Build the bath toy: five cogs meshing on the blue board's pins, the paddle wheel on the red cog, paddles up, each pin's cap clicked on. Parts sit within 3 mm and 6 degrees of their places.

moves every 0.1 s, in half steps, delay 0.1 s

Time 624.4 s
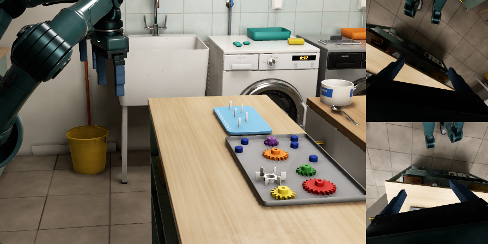C519 R458579547500600500455500590110e437544477 L433581625500600499455501589110e368540660

hold
B501500498
B502502492
B504503484
B507505476
B509506469
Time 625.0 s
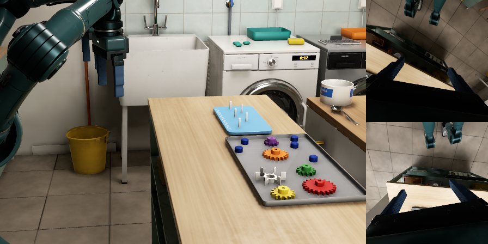C519 R458579544501600500460500591110e434544475 L436581624500600499459501591110e374540662

B511507462
B513508455
B515510449
B517511443
B519511438
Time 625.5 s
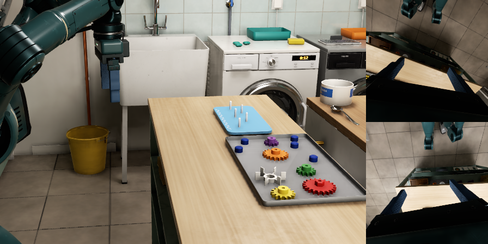C519 R459579531501600500479500598110e423544470 L454581614500600499479501598110e397540664

B520512433
B521513429
B522513425
B523514422
B524514421
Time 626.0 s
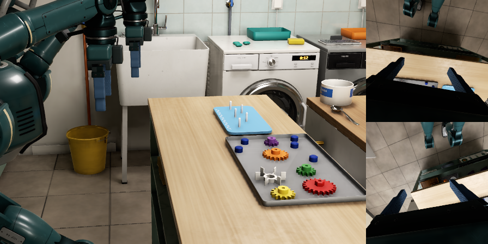C519 R456579516501600500505500600110e404544465 L473581597500600499505501600110e433540659

B524514420
B524514419
B524514418
B524514420
B523514422
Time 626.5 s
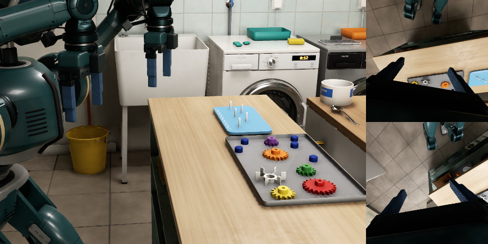C519 R448579499500600500535500593110e382544467 L488581570500600500535501594110e470540642

B522514424
B521513427
B520512431
B519512436
B518511441
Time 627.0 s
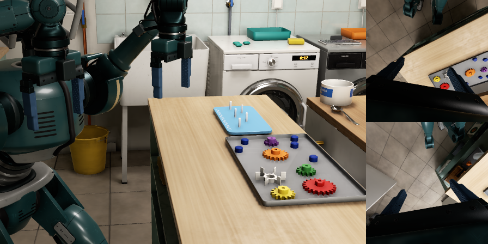C519 R436579486500600500560500580110e364544474 L495581544500600500560501580110e497540618

B516510447
B514508453
B511507460
B509506467
B508505474
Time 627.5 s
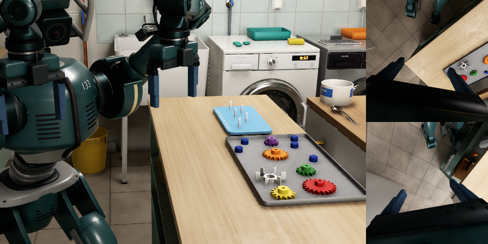C519 R426579480500600500573500568110e354544480 L495581527499600500573501568110e510540599

B506504481
B503503489
hold
hold
hold
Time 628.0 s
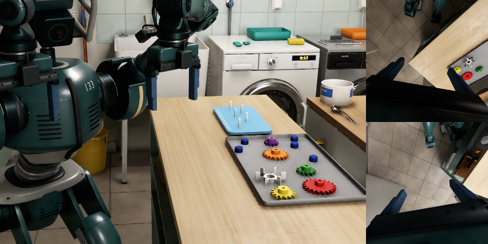C519 R425579480500600500575500566110e352544482 L495581524499600500575501566110e512540595

hold
L517512506500494500460
L538524510500488500460
L559538518500482500460
L575548522500476500460
L582552524500474500460e529526533
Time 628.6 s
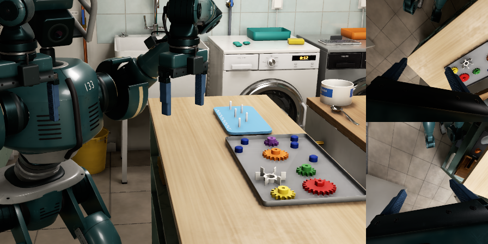C519 R425579479500600500575500566110e352544482 L505588527499600499567501574088e518544601

L582552524500474500460e525524531
L579550524500472500464e525526529
L579552524501472499500e524528524
L582552524501474499500e521528521
L582550524499474499500e521530521
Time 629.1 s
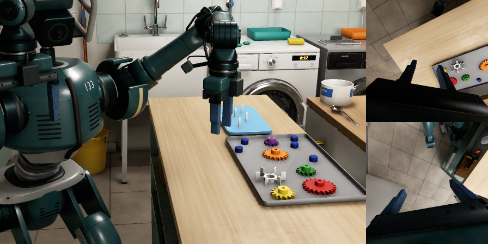C519 R425579480500600500575500566110e352544482 L527602533499600500546500589043e525552608

L580552525499474499500e528544520
L579552524500474500500e527546516
L580552522500474500500e525546512
L578554522501474499500e523546509
L575560522501474499500
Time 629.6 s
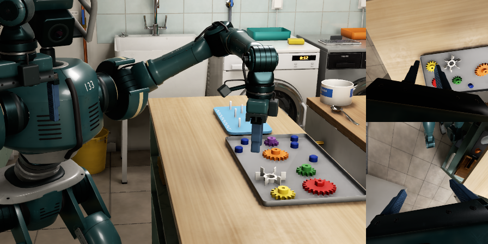C519 R425579480500600499575500566110e352544482 L552619540499600500519500598038e532564612

L570562521500474497500
L554558518499478499500
L537552512499482499500e513536502
L520540506500488500500e510530502
L507528501500492500500
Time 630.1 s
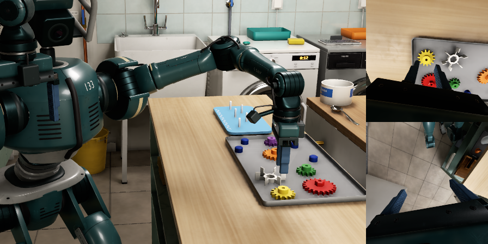C519 R425579480500600500575500566110e352544482 L564633544499600500501500600038e535573613

L503514500
L500504500
hold
hold
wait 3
L500514497
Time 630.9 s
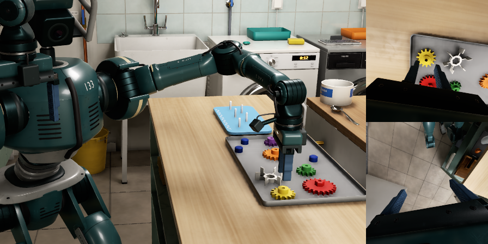C519 R425579480500600500575500566110e352544482 L565635544500600499498501600038e535574613

L499530496
L499540496
L499538499
L500528500
L501520501
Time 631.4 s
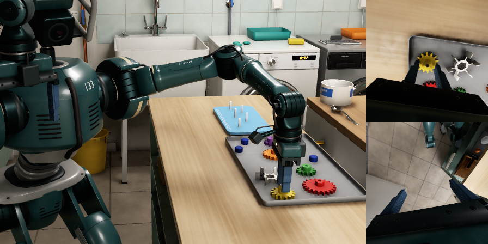C519 R425579480500600500575500566110e352544482 L565645544500600500498500600038e536577612

hold
hold
L500500500500502500462
hold
hold
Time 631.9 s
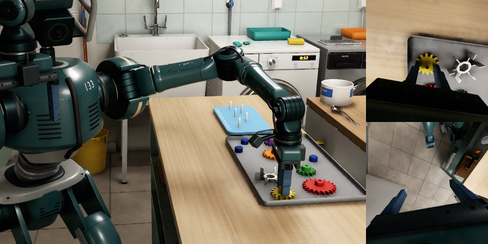C519 R425579479500600500575500566110e352544482 L565645544500600500499500600027e536578612

hold
hold
hold
L500474500
L500446503500498500500
L497432517500496500500
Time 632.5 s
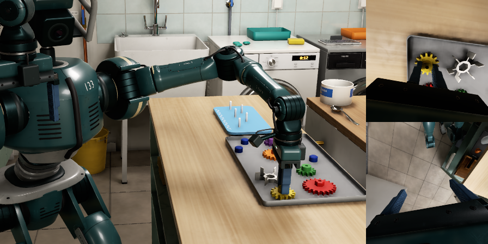C519 R425579479500600500575500566110e352544482 L565640544500600499499501600026e536576612

L497436537500494500500
L496452565500492500500
L492468589500492500500e488500585
L490484599501492501500e482512596
L490494602501492501500e481528592
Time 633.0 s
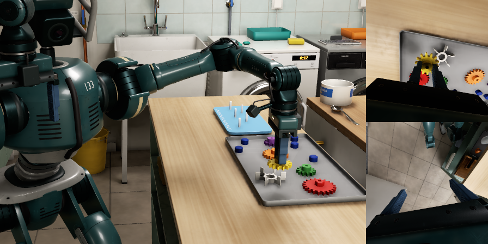C519 R425579480500600500575500566110e352544482 L563628560500600499493501600026e533575632

L492498603501492501500
L492500603501492501500
L490500602501492501500
L490500602503492500500
L492500603503492500500
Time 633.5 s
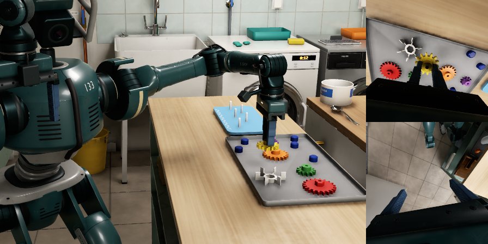C519 R425579480500600500575500566110e352544482 L560628588500600499485501599026e525590655

L492500603501490501500
L490500602501492501500
L490500599500492500500e453548546
L492502595500492500500e450520546
L493500590503492500500e450504543
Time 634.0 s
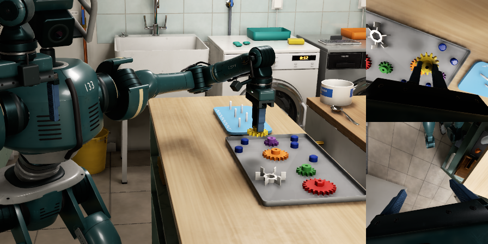C519 R425579480500600500575500566110e352544482 L557628619500600498476502597026e512604669

L493498590503494500500e451498539
L492500595501494501500e444500540
L490502599500492500500e440496539
L492502600500490500500e439482537
L492502603501490501500e439468535
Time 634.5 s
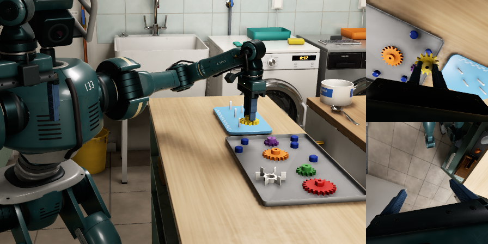C519 R425579480500600500575500566110e352544482 L555628645500600499469501595026e496603680

L490502602500492500500e442460529
L490506590500494500500e446458525
L493510576501494499500e456458515
L495512552501496499500e467466510
L497514531500496500500e477478505
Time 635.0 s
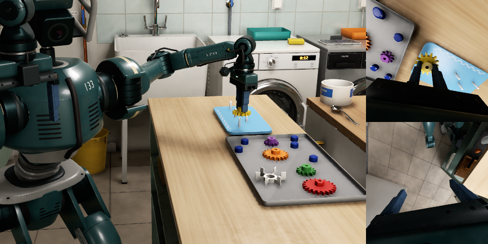C519 R425579479500600500575500566110e352544482 L553630668500600499463501593026e482592686

L498512516e489490503
hold
hold
hold
L500500500
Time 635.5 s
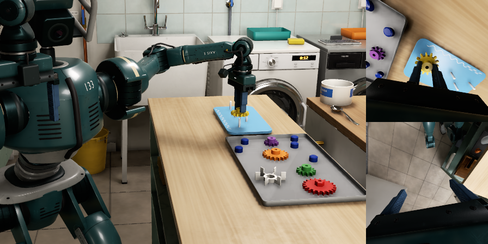C519 R425579480500600500575500566110e352544482 L553631670500600499462501593026e481591686

hold
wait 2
L500506500
L500510500
L500510500
L500510500
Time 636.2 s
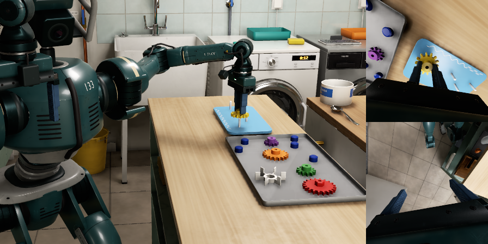C519 R425579480500600500575500566110e352544482 L553633670500600499462501593026e481591686

L500512500501500499500
L500512500
L500510500
L500510500
L500512500
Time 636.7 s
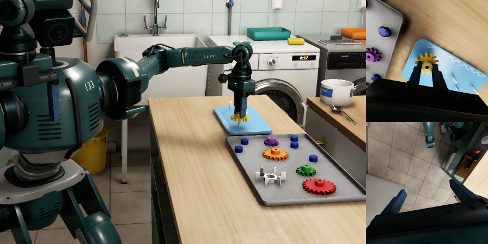C519 R425579480500600500575500566110e352544482 L553637670500600500462500593026e480591686

L500512500
L500510500
L500510500
L500510500
L499512499
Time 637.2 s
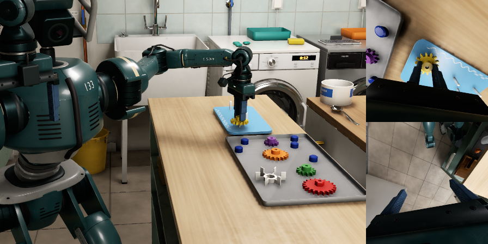C519 R425579480500600500575500566110e352544482 L553639670500600500462500593026e480592686

L499512499
L500510500
L500510500
L500510500
L500508500
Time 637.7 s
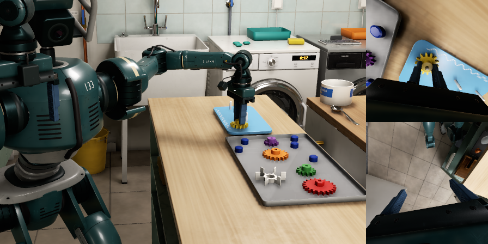C519 R425579480500600500575500566110e352544482 L553643670500600500462500593026e480592686

hold
hold
L500500500500500500513
hold
hold
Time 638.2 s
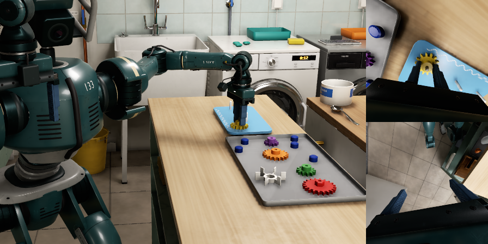C519 R425579480500600500575500566110e352544482 L553643670501600500462500593039e480592686

hold
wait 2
L500474500e500502500
L501446496e504498499
L509438475500496500500e521484493
L516444451499492501500e533466488
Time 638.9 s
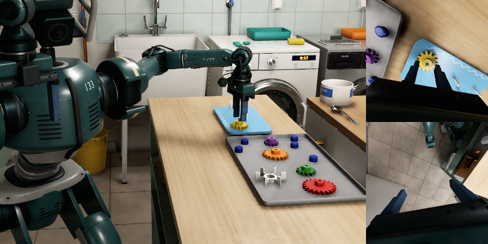C519 R425579480500600499575500566110e352544482 L553635669501600500462501592039e482591686

L525462425499490501500
L531478406500490500500
L534492394500490500500
L534498394500488500500
L534500394500488500500
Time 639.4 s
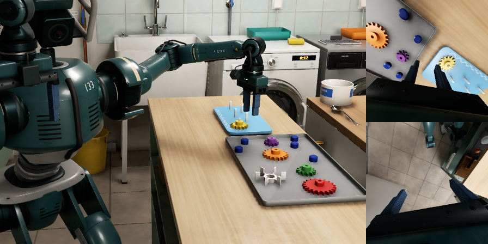C519 R425579480500600499575500566110e352544482 L561627645500600500453500588039e498587679

L534502394500490500500
L535502396500490500500
L534500397499488499500
L532500396499488499500
L534502394500490500500
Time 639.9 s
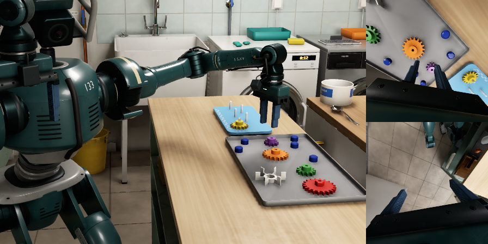C519 R425579480500600499575500566110e352544482 L570627616500600500443500582039e519593662

L534502394500490500500e565524417
L534500394499490499500e556516412
L532500396499490499500e549510407
L535500396500488500500e542508400
L535500396501488499500e534502397
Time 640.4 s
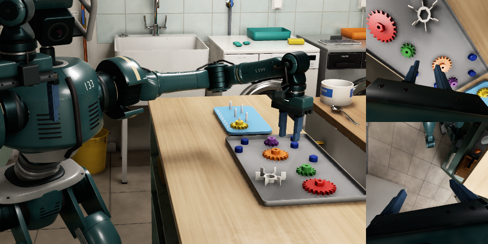C519 R425579480500600499575500566110e352544482 L580627587499600499435500576039e534597636

L532504396500490497500
L532512399499490499500
L532522404500490500500
L526536424500490497500
L519544448500492497500
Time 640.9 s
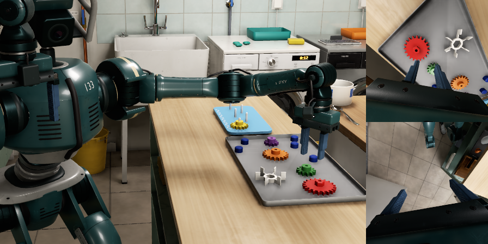C519 R425579479500600500575500566110e352544482 L590632557499600500427500568039e538597608

L512542475
L504530490499498499500
L501516499
hold
hold
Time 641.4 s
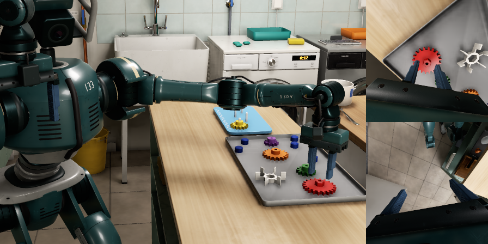C519 R425579480500600499575500566110e352544482 L591639554500600499425500566039e538599604

hold
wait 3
L501516501
L503530503
L503530503
L500520503
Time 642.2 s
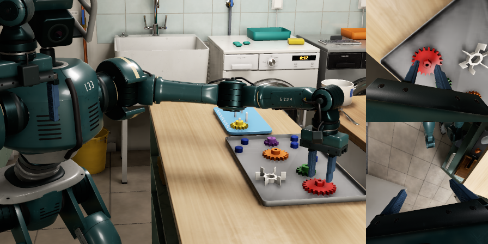C519 R425579480500600500575500566110e352544482 L592643554500600499425500566039e538601605

L500510500
hold
hold
L500500500500500500461
hold
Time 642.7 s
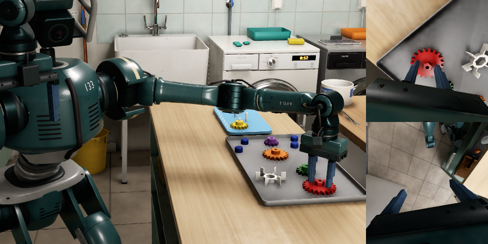C519 R425579480500600500575500566110e352544482 L592645554500600499425501566036e538602605

hold
hold
hold
hold
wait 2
L500472500
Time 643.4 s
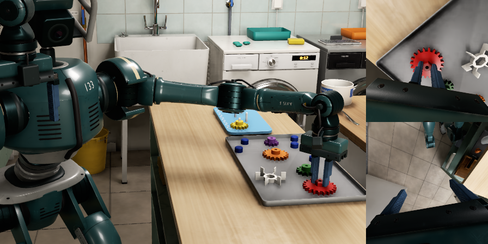C519 R425579480500600500575500566110e352544482 L592645554500600499425500566021e538602605

L499446504
L496432518500496500500
L491434539500490500500
L486450569500488500500
L479470593500488500500
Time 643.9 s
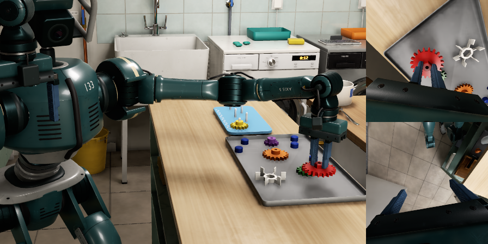C519 R425579479500600500575500566110e352544482 L590630561501600499422501563021e538597614

L476486604499488501500
L476494604499488501500
L476500604500488503500
L478500606501488501500
L476500607501488501500
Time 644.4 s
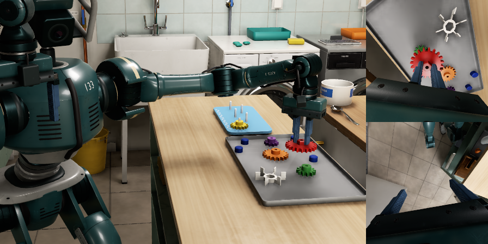C519 R425579479500600500575500566110e352544482 L583627589501600499415501553021e532597642

L476500607500488503500
L478500606499486501500
L476500604500488500500
L475500606500488500500
L476500607500488500500
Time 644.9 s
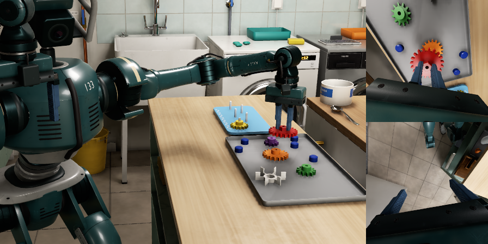C519 R425579480500600500575500566110e352544482 L576627619501600499410501543021e517592664

L478498606501488501500
L476498604501488501500e444490546
L476500604500488500500
L478500606500488500500
L476498607501486501500
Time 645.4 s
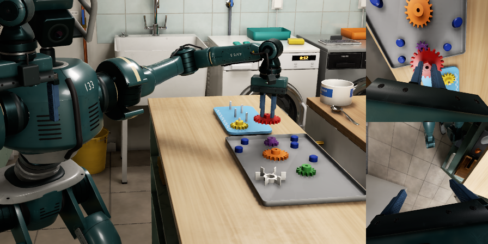C519 R425579480500600500575500566110e352544482 L569627651501600499405501531021e501588677

L475500606501486501500
L476502604501488499500e457498522
L476504602501488499500e457502519
L481510589500490500500e470498512
L484516569500492500500e483500508
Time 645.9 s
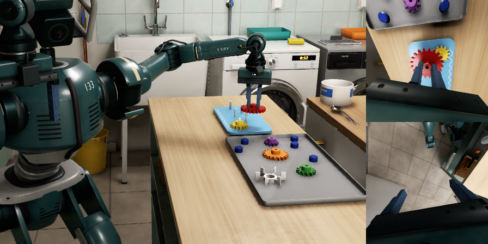C519 R425579480500600500575500566110e352544482 L563628677501600499402501520021e489587683

L490518544501494501500
L494518523
L499512507
L500502500501500499500
hold
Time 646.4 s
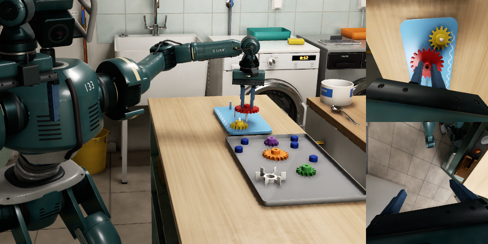C519 R425579480500600500575500566110e352544482 L561633685500600499401500517021e487588684

hold
L500500500
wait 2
L500502500
L501506501
L501508501
L500510500
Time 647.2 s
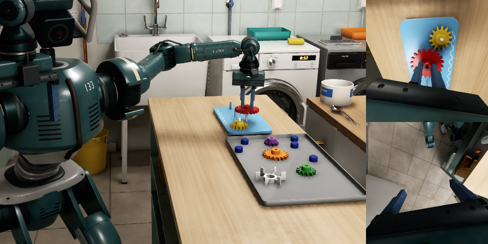C519 R425579480500600500575500566110e352544482 L561634685500600499401501517021e487588684

L500510497
L500510500
L500510500
L500510500
L500510500
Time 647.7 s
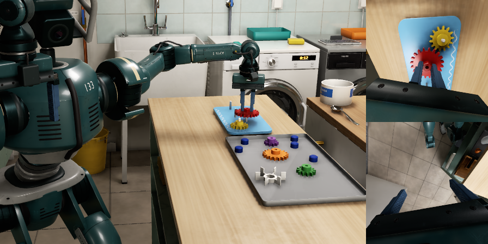C519 R425579480500600500575500566110e352544482 L561637685500600499401501517021e487588684

L500510500
L500512500
L500512500
L500510500
L500510500
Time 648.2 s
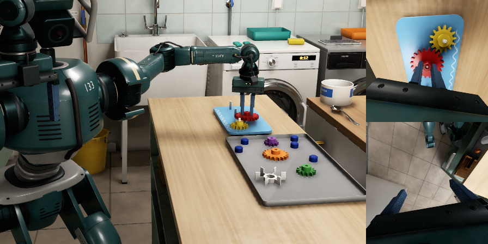C519 R425579480500600500575500566110e352544482 L561640685500600499401501517021e486589684

L500510500
L500510500
L500510500
L500510500
L500506500
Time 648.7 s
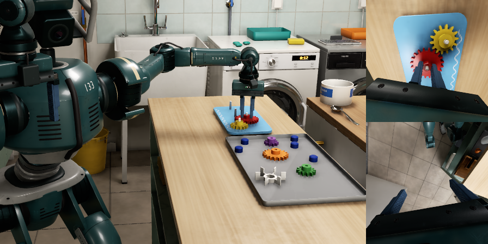C519 R425579480500600500575500566110e352544482 L561643685501600499401501517021e486589684

L500502500
hold
hold
L500502500500500500518
hold
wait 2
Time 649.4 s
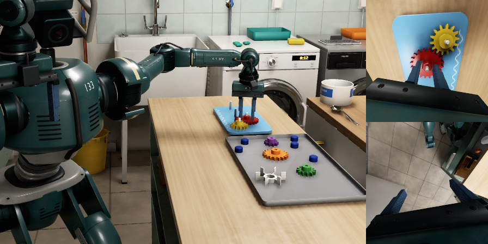C519 R425579480500600500575500566110e352544482 L561643685500600499401500517039e486589684

hold
hold
L500472500e500500500
L500446497e504494499
L504440482e510490496
L512444461
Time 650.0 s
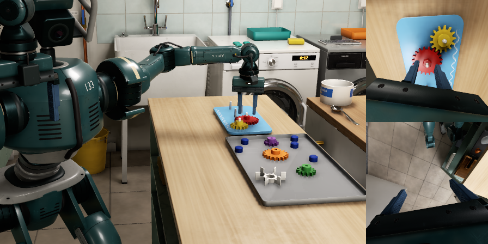C519 R425579480500600499575500566110e352544482 L561636684501600499401501517039e487588684

L518460435
L521476415
L524488407
L525496406
L524502407e547512477
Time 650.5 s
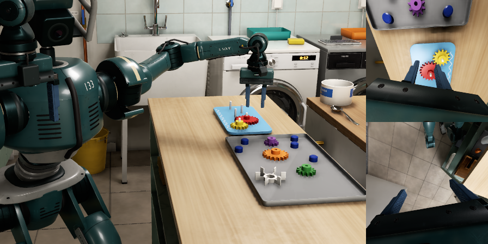C519 R425579479500600500575500566110e352544482 L567627661500600500401500517039e496587679

L524506407
L525514408
L522524414
L516536434
L510542456499502499500
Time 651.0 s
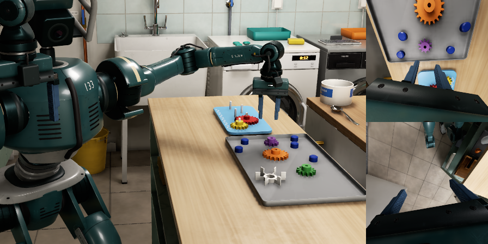C519 R425579479500600500575500566110e352544482 L573631639500600500401500517039e508590672

L506536477
L501526493
L500514500
hold
hold
